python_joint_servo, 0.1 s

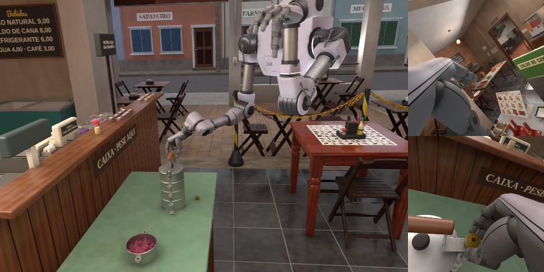R joints -6 6 92 -25 -60 80, 448 -382 1025, 24 12 -96, 43 -90 0, 22, tips 14 28 124, 22 66 126, 5 64 125, -12 41 57, -28 40 51. L joints 52 3 126 0 -106 0, 565 291 1588, 57 5 -82, -82 -2 -57, 96, tips 15 12 123, 26 -105 124, 5 -106 125, -16 -106 122, -40 -102 103. Torso joints 748. Base. Camera 1230 826 1601, -60 -73 -31, -77 64 -3
right.servo_j([-0.101, 0.110, 1.605, -0.439, -1.049, 1.388])
right.gripper.move(0.022)
right.move_thumb(0.014, 0.028, 0.124)
right.move_index(0.022, 0.066, 0.126)
right.move_middle(0.005, 0.064, 0.125)
right.move_ring(-0.012, 0.041, 0.057)
right.move_little(-0.028, 0.040, 0.051)
left.servo_j([0.901, 0.053, 2.199, 0.004, -1.852, 0.005])
left.gripper.move(0.096)
left.move_thumb(0.015, 0.012, 0.123)
left.move_index(0.026, -0.105, 0.124)
left.move_middle(0.005, -0.106, 0.125)
left.move_ring(-0.016, -0.106, 0.122)
left.move_little(-0.040, -0.102, 0.103)
torso.move(0.748)
base.move(0.000, 0.000, 0.000)

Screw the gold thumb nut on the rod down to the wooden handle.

right.servo_j([-0.164, 0.257, 1.685, -0.043, -0.879, 0.918])
right.gripper.move(0.025)
right.move_thumb(0.014, 0.026, 0.123)
right.move_index(0.022, 0.067, 0.126)
right.move_middle(0.005, 0.066, 0.125)
right.move_little(-0.027, 0.039, 0.051)
left.servo_j([0.901, 0.051, 2.199, 0.002, -1.852, 0.003])
